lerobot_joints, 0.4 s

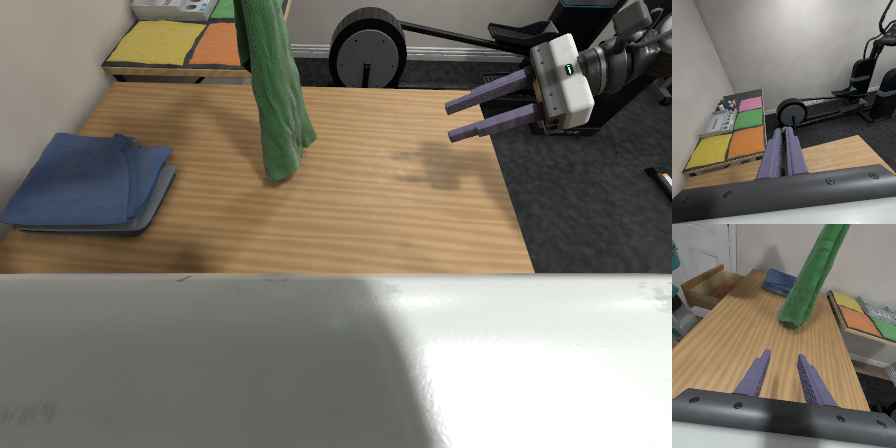R joints 56 63 -51 90 -55 71 -79, 503 -214 1007, 13 81 -57, 98 -3 17, 49. L joints 115 35 -72 104 -117 83 59, 584 105 1335, 89 -15 -44, -17 -99 0, 8. Torso joints 375. Base. Head 0 63. Camera 133 0 1323, 45 0 -89, 0 -100 0
{"right_j1.pos": 55.5, "right_j2.pos": 63.2, "right_j3.pos": -51.2, "right_j4.pos": 89.7, "right_j5.pos": -55.4, "right_j6.pos": 70.6, "right_j7.pos": -78.6, "right_grip.pos": 39, "left_j1.pos": 115.4, "left_j2.pos": 35.4, "left_j3.pos": -72.5, "left_j4.pos": 104.2, "left_j5.pos": -117.1, "left_j6.pos": 83.5, "left_j7.pos": 59.2, "left_grip.pos": 6, "t1.pos": 374.7, "forward.pos": 0.0, "left.pos": 0.0, "turn_left.pos": 0.0, "pan.pos": 0.0, "tilt.pos": 63.0}

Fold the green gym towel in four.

{"right_j1.pos": 55.5, "right_j2.pos": 63.2, "right_j3.pos": -51.2, "right_j4.pos": 89.8, "right_j5.pos": -55.4, "right_j6.pos": 70.6, "right_j7.pos": -78.6, "right_grip.pos": 39, "left_j1.pos": 115.4, "left_j2.pos": 35.4, "left_j3.pos": -72.4, "left_j4.pos": 104.2, "left_j5.pos": -117.1, "left_j6.pos": 83.4, "left_j7.pos": 59.2, "left_grip.pos": 5, "t1.pos": 374.7, "forward.pos": 0.0, "left.pos": 0.0, "turn_left.pos": 0.0, "pan.pos": 0.0, "tilt.pos": 62.9}
